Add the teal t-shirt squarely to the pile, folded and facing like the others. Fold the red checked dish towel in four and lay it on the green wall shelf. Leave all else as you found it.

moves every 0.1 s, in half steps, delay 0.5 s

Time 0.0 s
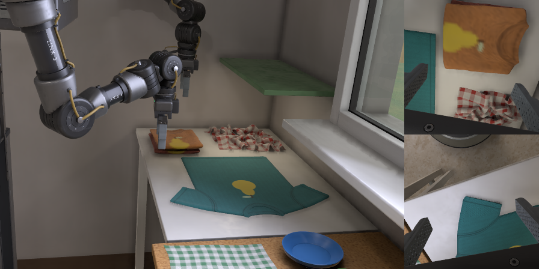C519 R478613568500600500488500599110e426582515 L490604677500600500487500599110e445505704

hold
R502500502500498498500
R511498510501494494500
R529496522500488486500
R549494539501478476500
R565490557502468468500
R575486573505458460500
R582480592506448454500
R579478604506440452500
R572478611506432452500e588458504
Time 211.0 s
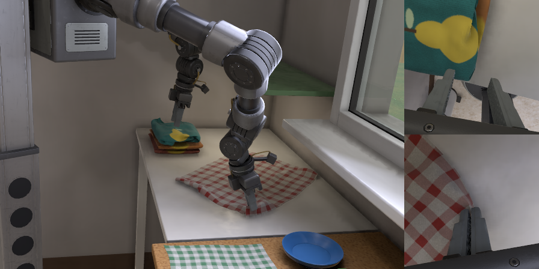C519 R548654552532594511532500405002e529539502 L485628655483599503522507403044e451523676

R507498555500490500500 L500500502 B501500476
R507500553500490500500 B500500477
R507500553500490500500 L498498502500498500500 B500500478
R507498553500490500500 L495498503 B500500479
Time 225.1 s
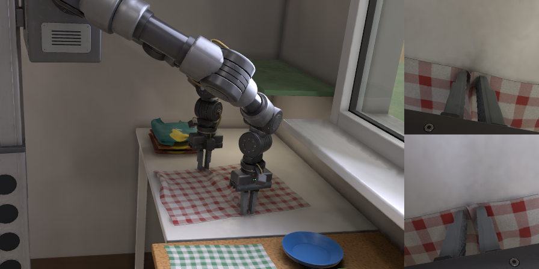C519 R544659554500600500408500461015e518551514 L512659628500600500592500539015e468554651

R500504500500500500495 L500504500500500500495
L500504500500500500495
hold
hold
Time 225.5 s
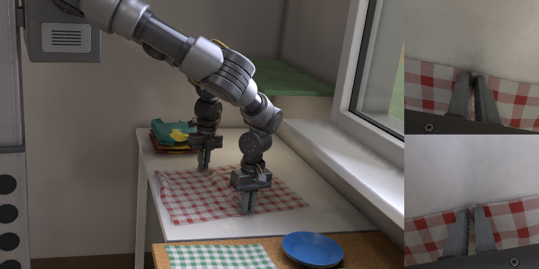C519 R544659554500600500408500461010e518551513 L512659628500600500592500539009e468554651

hold
hold
hold
hold
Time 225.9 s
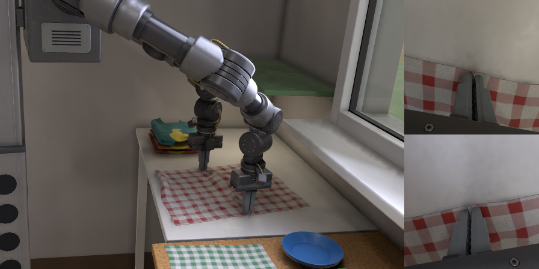C519 R544659554500600500408500460002e518551514 L512659628500600500592500539003e468554651

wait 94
R498486500 L500486502
R498470500 L500470502
R498454500500502500500 L502454502500502500500
R496450499 L500450500
R494448499500502500500 L498448502
R494448499 L498448502e510462530
R494448499500502502500 L499448504500502500500
R494448501500502502500 L499448504
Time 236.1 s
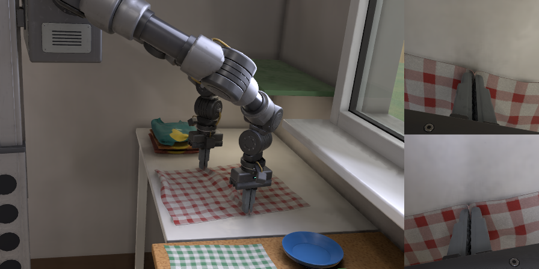C519 R544655553500600500408500461002e518548511 L512655628500600500592500539003e469551656

R492446503 L497446504500502502500
R490444501500502500500 L495444503500502502500
R488444500500504500500e508464487 L494444503500504502500
R486444500 L494444503
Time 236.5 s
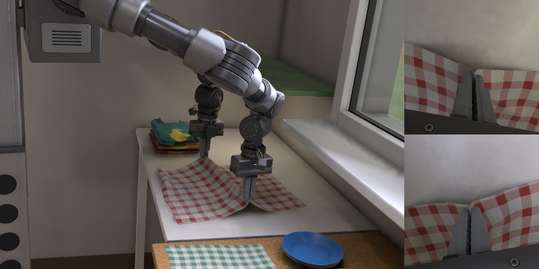C519 R543646553501600500408501462002e519544507 L512646628500600500592500539003e471546661

R484442502500502502500 L489442505500504500500
R477438503500502502500e507458491 L485438504498504502500e506450527
R471436502497504504500e511444495 L481436506e509434523
R466434501497504504500e510432497 L475434505499504504500e507422521
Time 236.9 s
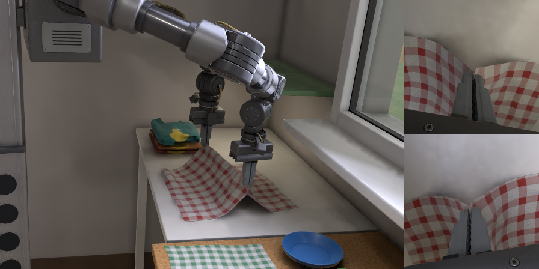C519 R541634554500600500407500463002e521536503 L512634629500600500593500537003e472537667

R460436501497504504500e510428499 L471436506499504504500e504420519
R456440500499504506500e508430501 L467440506499504506500e497430520
R453446502499504506500e505436505 L465446505497504506500e497444524
R453452502497504506500e502450502 L463450505497504506500e495452524
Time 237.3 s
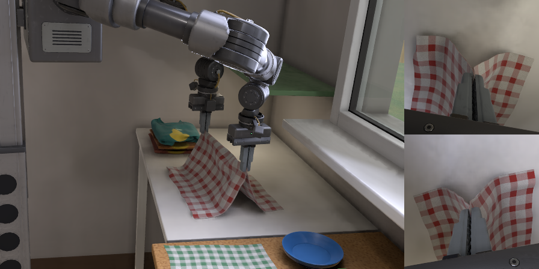C519 R538624554500600500406500465002e522531501 L510624629500600500594500535003e473531671

R453460504497504506500e501460506 L463460507497504506500e491454521
R451468503497504508500e501462506 L461468507499504508500e495464520
R447476503497504508500e501472508 L457476506499504508500e493478521
R445478505499504508500e501482506 L455478506497504508500
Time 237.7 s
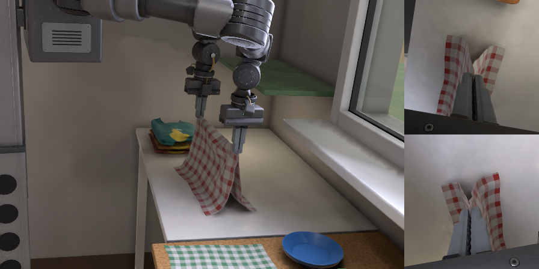C519 R531611554498600499405498467002e524517500 L505611630498600499594502533003e474516675

R443484506499504510500 L451484507497504510500
R438486508497504510500 L446484509497504510500
R435490505496502512500 L442490508497504510500
R434488507496502512500 L442488508497502510500e487484524
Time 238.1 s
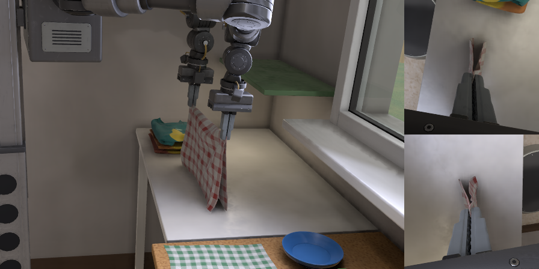C519 R520602554494600498405493470002e524506502 L496602632493600498595507530003e472507681

R437490506496502512500 L445490507498502512500e492476517
R435490503496504512500 L445490507498504512500e490482513
R437492500498504512500e502500512 L445494503496504512500e490494513
R440498498498502512500 L447498501496502512500
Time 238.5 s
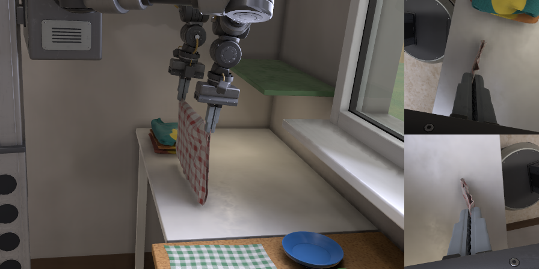C519 R508599556488599496405487473002e525505504 L486599633488599496595513527003e469505686

R446498497496502512500 L454498498496502512500
R446504495496504512500 L454504498498504512500
R450506495499504510500 L456506496498504512500
R452508494499502510500 L458508494498502512500
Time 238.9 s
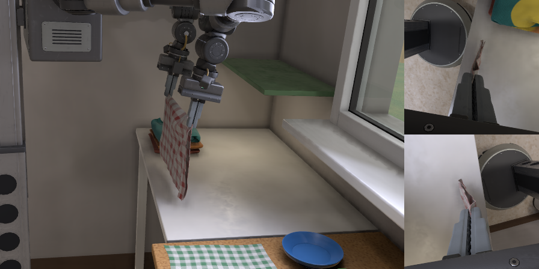C519 R495597557480598495405480475002e525506507 L475597635481598495595520525003e467502690

R454510494496502512500 L460510495497502510500
R456510494497502510500 L462510495497502510500
R458512494499502510500 L464512495497502510500
R461512493499502510500 L468512496499502510500
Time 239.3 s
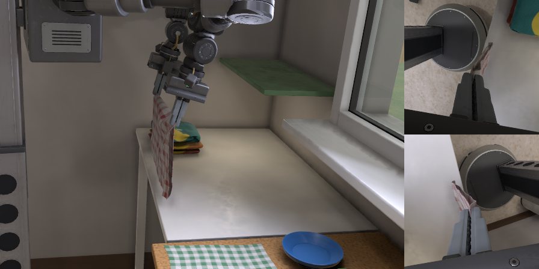C519 R486597556474596493406473477002e526507509 L466597635474596494594527523003e467503691

R476508495 L478508497
hold
hold
hold
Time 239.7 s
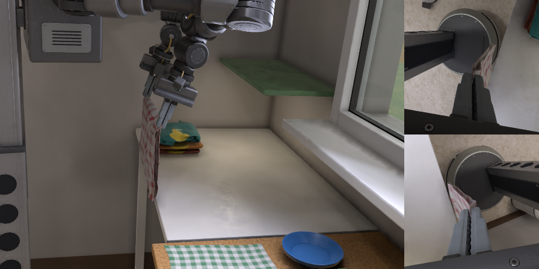C519 R475599555467594492408466479002e526513510 L458599633467594492592534521003e467507692

hold
hold
hold
L502500500
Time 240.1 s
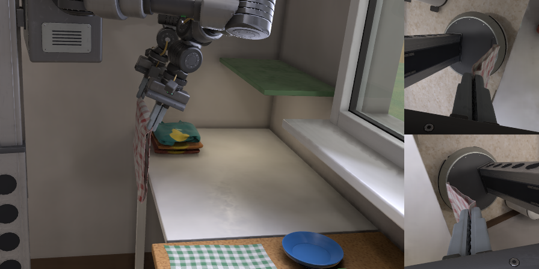C519 R471600554463593492409463480002e526515511 L454600633463593492591537520003e467509692

hold
hold
hold
hold
